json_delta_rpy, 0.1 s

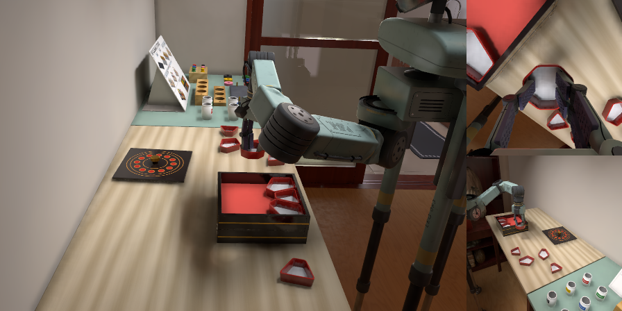R 529 -151 128, 1 -1 -100, 71 -71 1, 41. Base. Camera 650 952 621, -5 -90 -43, -100 3 4

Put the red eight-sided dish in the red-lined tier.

{"arm": {"position": {"x": -0.4, "y": 25.5, "z": 0.0}, "grip": 0.35}}
